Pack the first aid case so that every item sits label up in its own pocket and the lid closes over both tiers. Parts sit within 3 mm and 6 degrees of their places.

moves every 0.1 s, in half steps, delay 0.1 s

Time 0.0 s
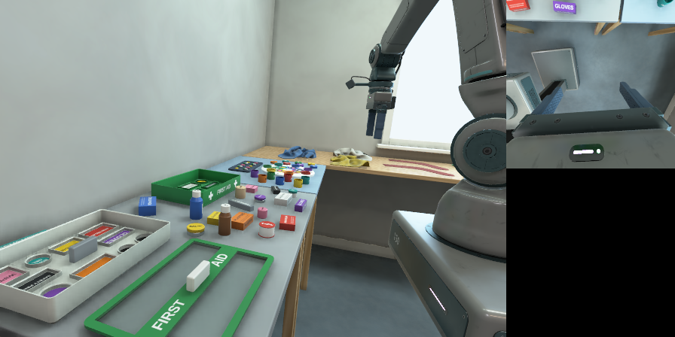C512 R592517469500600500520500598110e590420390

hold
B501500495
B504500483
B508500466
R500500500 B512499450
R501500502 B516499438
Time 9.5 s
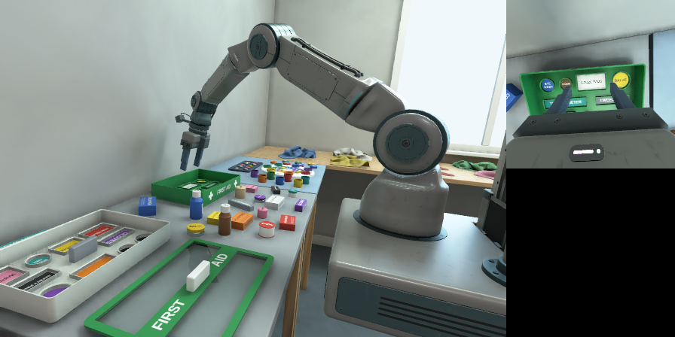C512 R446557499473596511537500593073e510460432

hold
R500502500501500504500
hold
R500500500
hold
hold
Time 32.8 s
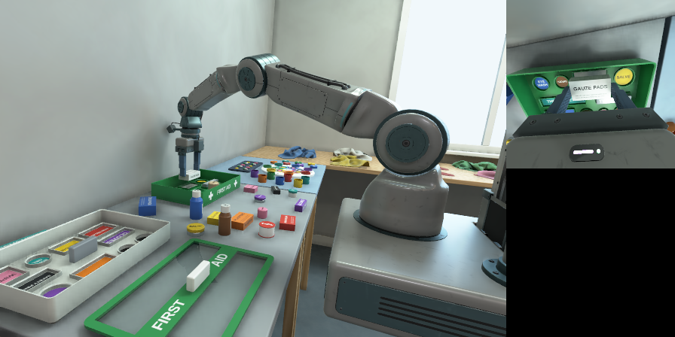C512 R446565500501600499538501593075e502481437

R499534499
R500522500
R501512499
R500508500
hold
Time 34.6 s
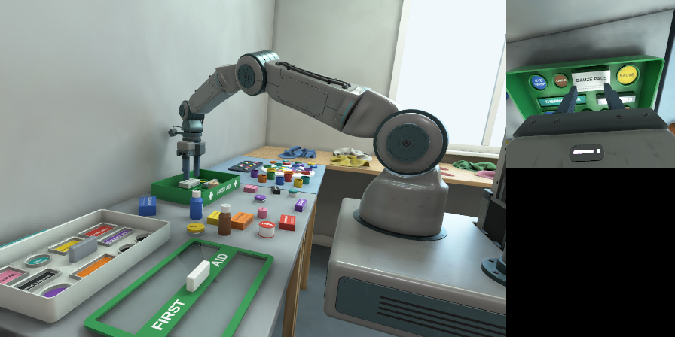C512 R450563496501600499539501592044e502473433

R583468422500522500500
R592480411500530500500
R593492406500534500500
R596500407499538499500
R596504407499538499500
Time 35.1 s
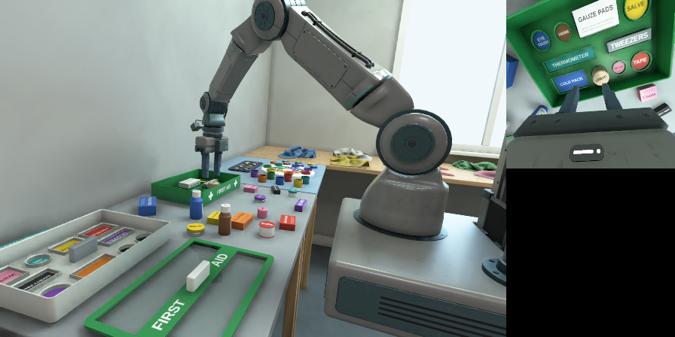C512 R473558474500600499562501578044e512446416

R595506408499538499500
R595510408499538499500
R595514408499536499500
R593516409501532499500
R585516418501526499500
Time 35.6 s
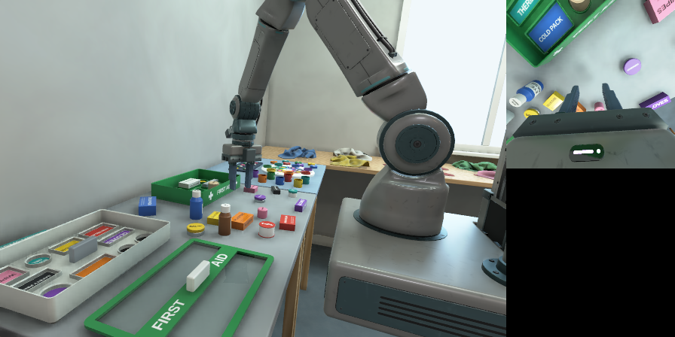C512 R498561450500600500584500554044e524432403

R572516430499518499500
R550514451499510499500
R530512471
R513506487
hold
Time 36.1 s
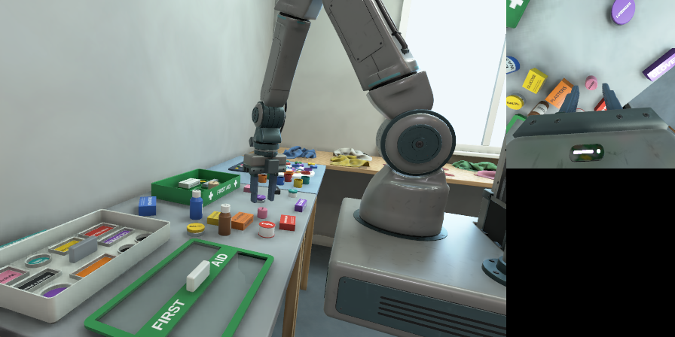C512 R510564438500600500589500546044e529428400

hold
R500500500
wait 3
R500510500
R500520500e483512508
R500526500
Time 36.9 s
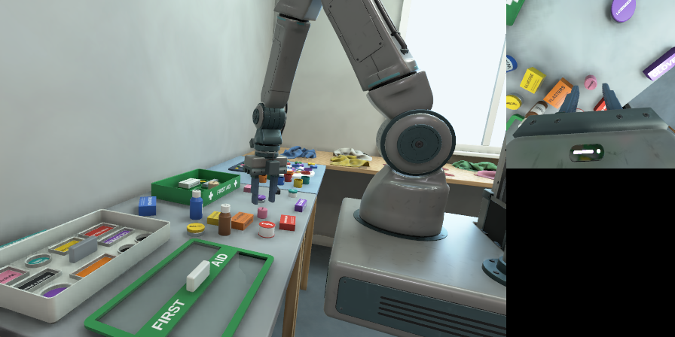C512 R510566438500600500589500546044e527430401

R499528499
R500526500
R500524500
R500514500
hold
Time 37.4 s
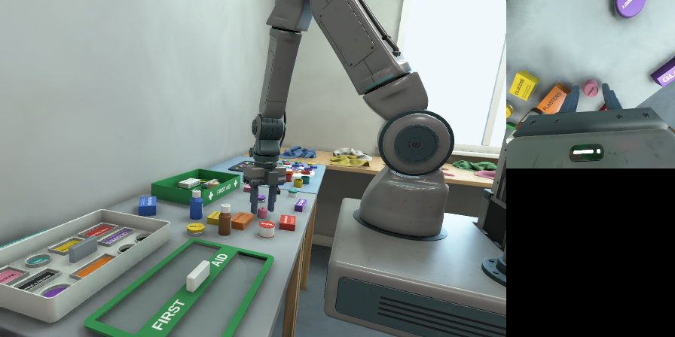C512 R510572438500600500589500546044e524433405

hold
R500500500500502500481
R500500500
hold
hold
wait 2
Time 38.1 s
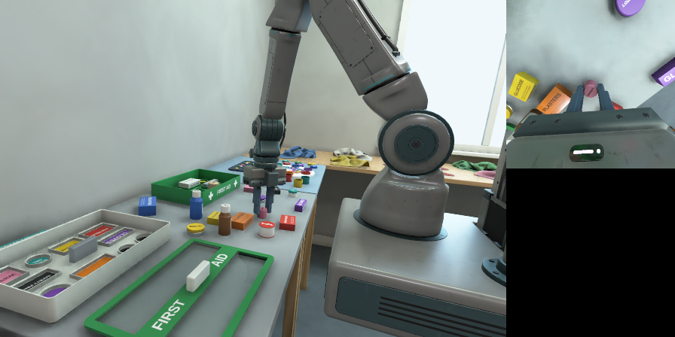C512 R510572438500600500589500545026e524433405

R499482504
R493466513
R475450538
R459446567
R444454594500504500500
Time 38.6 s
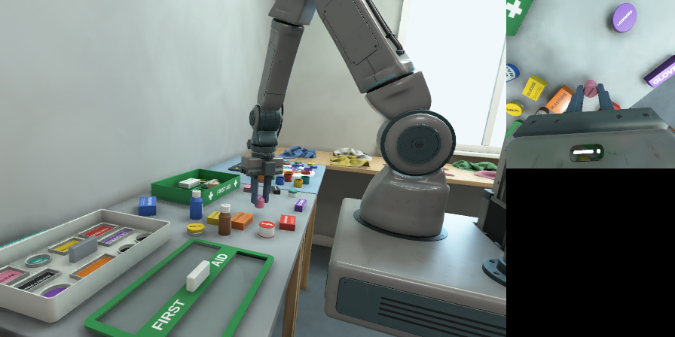C512 R505563446500600500589500546026e525431402

R435466608500506500500
R431476615500506500500
R429484616500506500500
R429490616
R431496615501504501500
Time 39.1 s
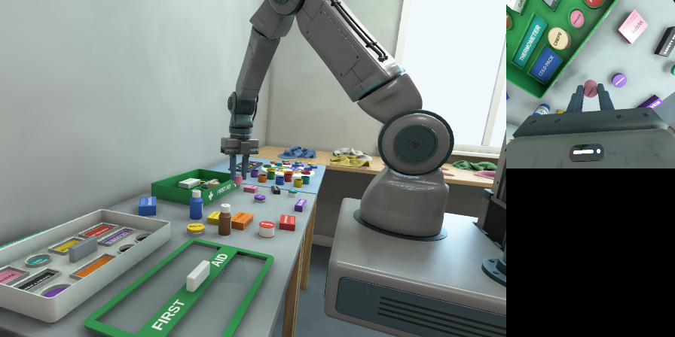C512 R487557475501600499591500541026e515443413

R436502607501504501500
R445506590501504501500
R460512562
R475512538
R488508517e490520510
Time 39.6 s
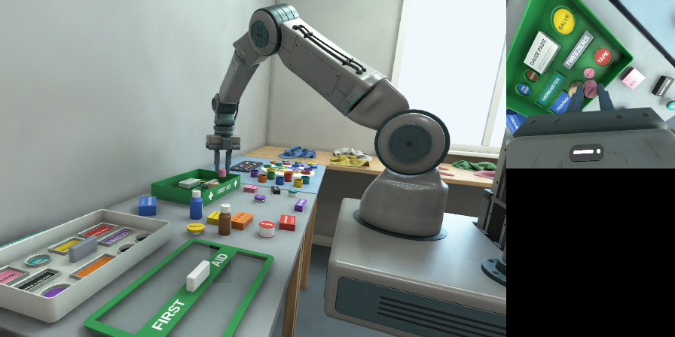C512 R474559495501600499592500539026e508458426

hold
hold
hold
hold
hold
hold
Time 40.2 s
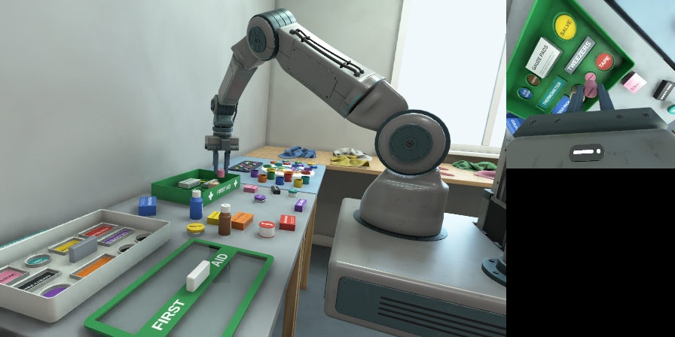C512 R474559496500600500592500539026e507458426

R500518500
R500536500
R500546500
R500542500
R500534500
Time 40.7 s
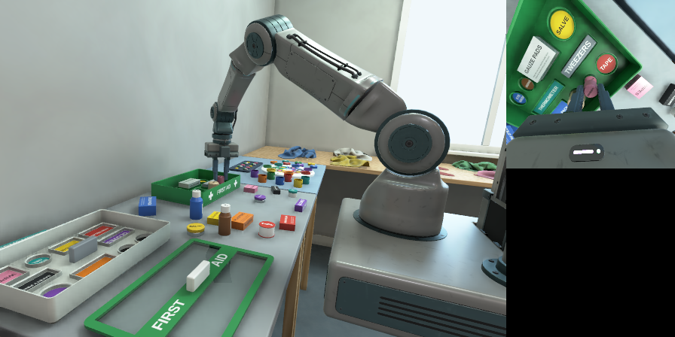C512 R474567496500600500592500539026e506462428

R500524500
R501514501
hold
R500502500
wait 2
R500500500500500500510
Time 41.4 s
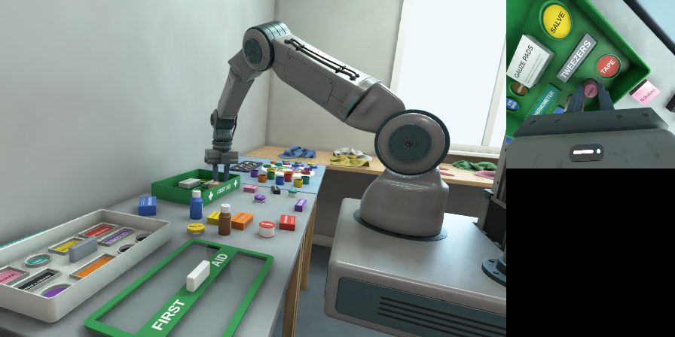C512 R474571496500600500592500539026e505464429

hold
hold
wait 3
R500484500
R501464499
R500444494
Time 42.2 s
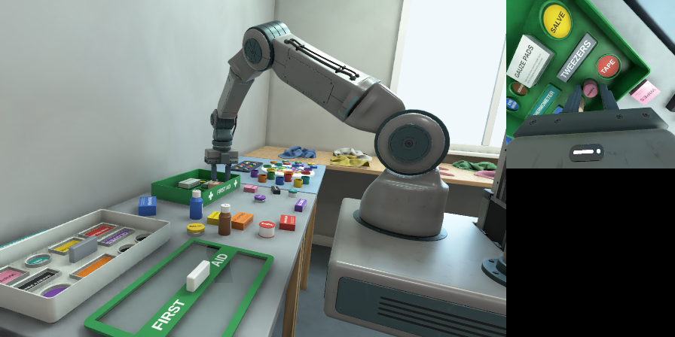C512 R474569496500600500592500539036e506462428

R499436484500500500522
R496438453501502501500
R495446421503504503500
R494458391506506503500
R492470377507506502500e513436396
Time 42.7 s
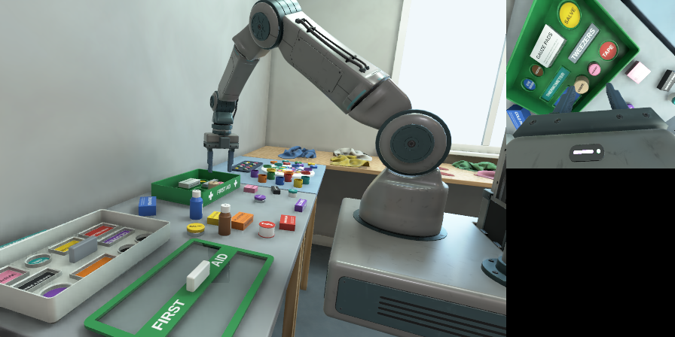C512 R473554484498600502593501537058e510447414

R492482371510508502500
R490490370511510503500
R492498371511510503500
R492504371511510503500
R490512370511510503500
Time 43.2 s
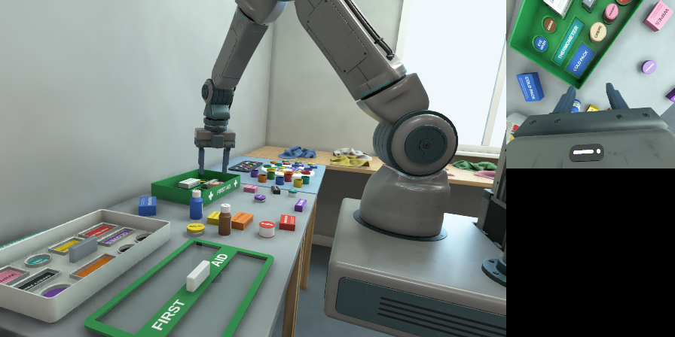C512 R471551450496599512595500530058e515435387

R493518370511508503500
R493526373510508502500
R492536377507508502500
R493546392506506500500
R494550414504502501500
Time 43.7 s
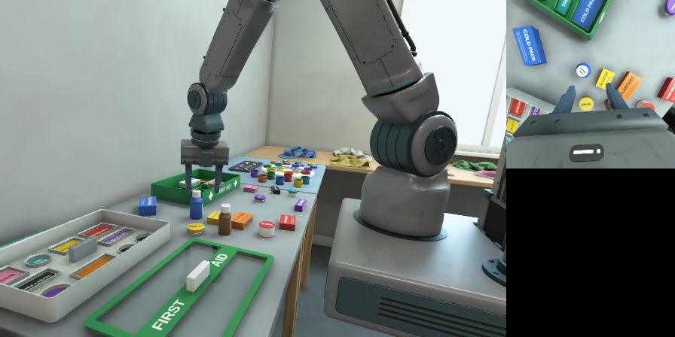C512 R470557417495598521598500522058e517436364

R496542445503502500500
R499532470
R500518489
R500506497
hold
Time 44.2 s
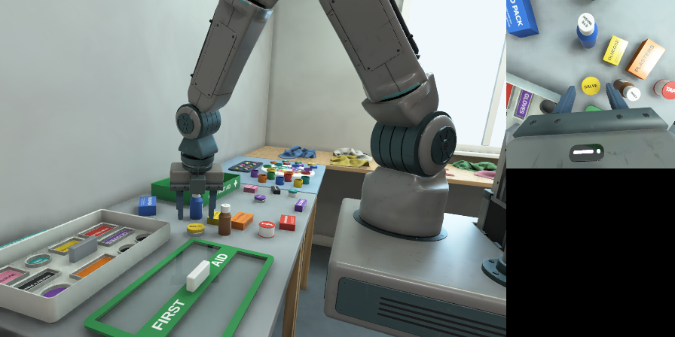C512 R469566407496597523598499521058e514439358

hold
hold
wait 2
R499514501
R499528501500498500500
R499534501
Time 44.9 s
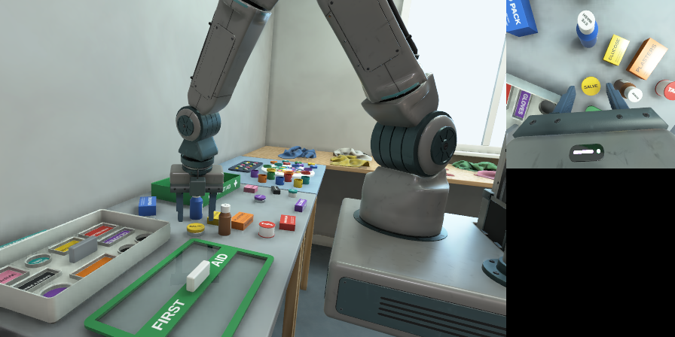C512 R469569407496597523598499521058e512441359

R500530500
R501520499
R500508500
hold
R500498500499500501481
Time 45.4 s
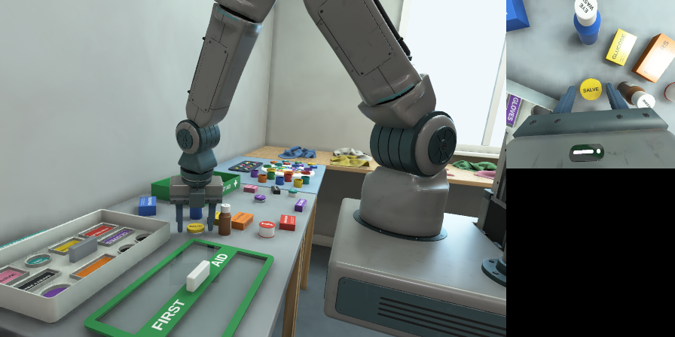C512 R469573407495597523598499522058e509443360

hold
R500500500500500500500
R500500500
hold
hold
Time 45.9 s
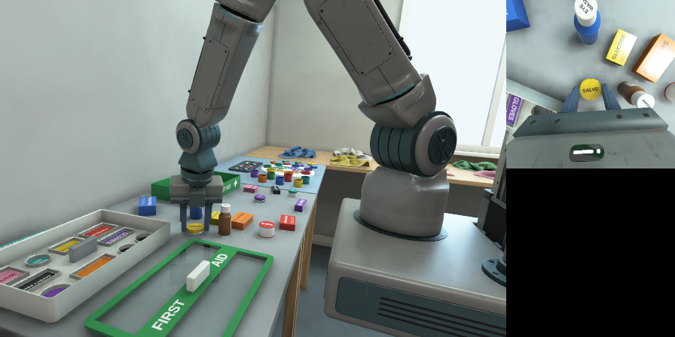C512 R469573407495597523598500522041e509443360

R501484501
R500462506
R498434521
R495416541e542464503
R491416571500498500500
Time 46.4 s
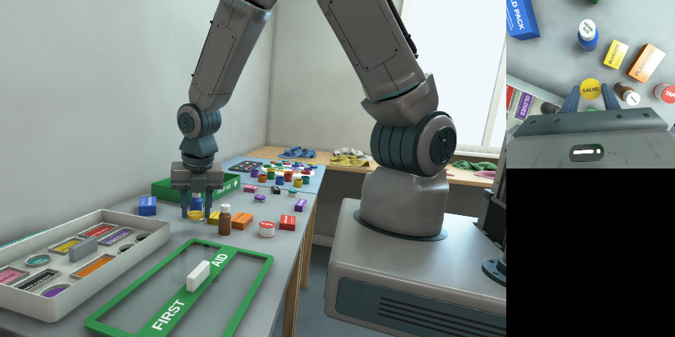C512 R468561411495597523598500522041e516437361

R487428596500496500500
R484450619500496500500
R484470627500496500500
R484486630500494500500
R483496631500492500500
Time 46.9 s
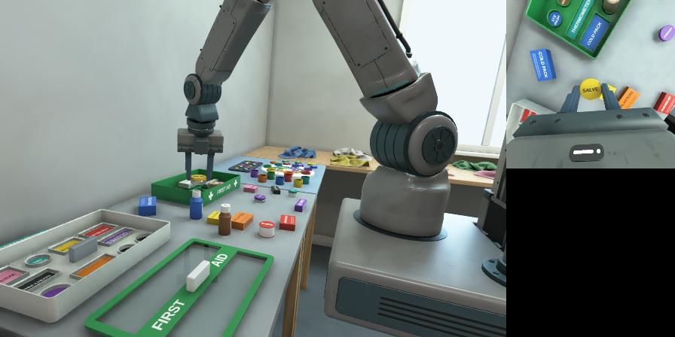C512 R464549440494597522597500526041e514436378

R483504631501492501500
R483510631501492501500
R483514628500492500500
R484518630500492500500
R483522628501492501500
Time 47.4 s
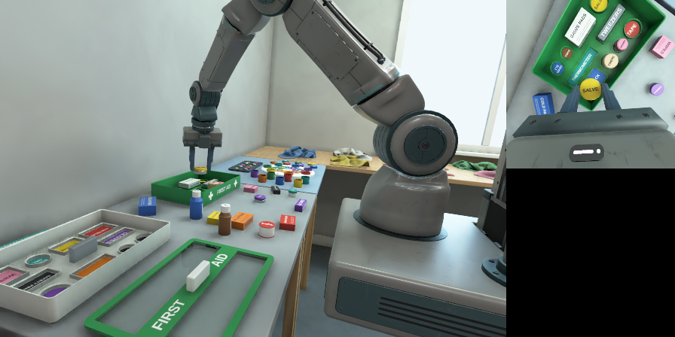C512 R459552475493597521594500533041e506446402

R483524628501492501500
R481524627501494501500e479574590
R483524626501494501500
R483522614
R486520597501496501500
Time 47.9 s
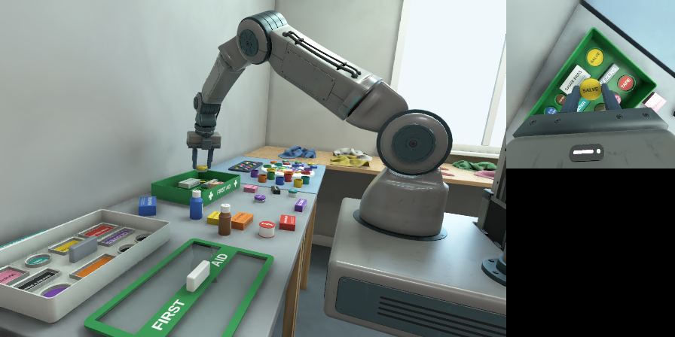C512 R455558508491597521593500538041e502466426

R489514569
R494506542
R496500518
R497500506500500500500
hold
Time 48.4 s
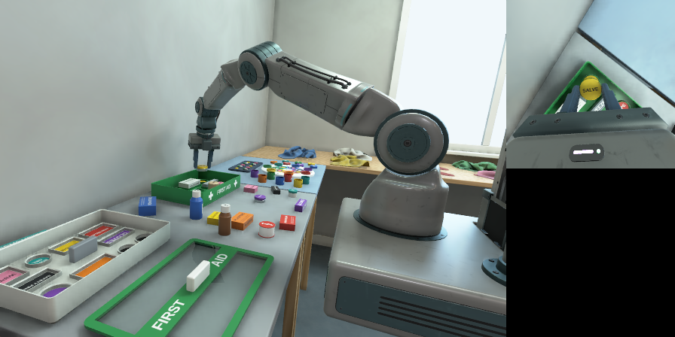C512 R453560518491597521592500539041e503475435

hold
hold
hold
hold
R501518499
R501536499
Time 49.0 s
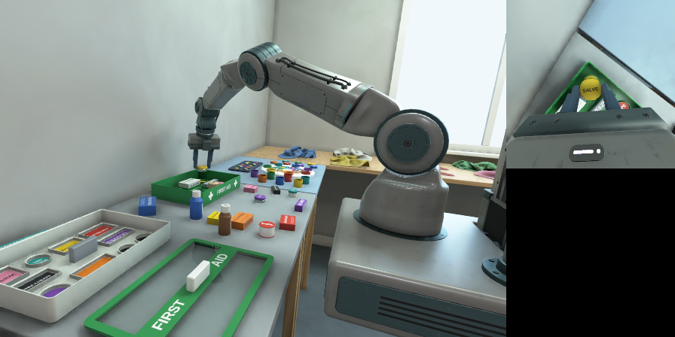C512 R453561518491597521592500539041e503475435

R500546500
R500542500
R500532500
R501522499
R501514499
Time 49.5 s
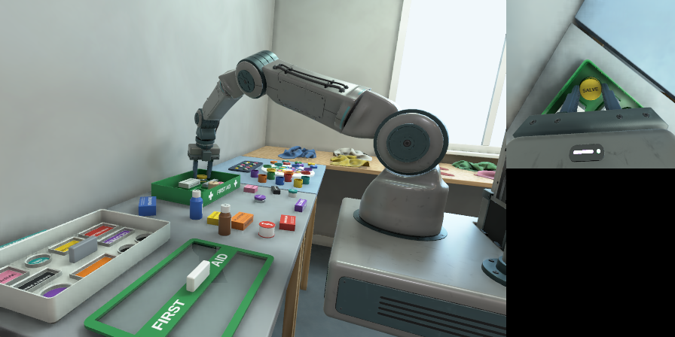C512 R453571518491597521592500539041e501480436

R500508500
hold
hold
R499502499500500500509
hold
hold
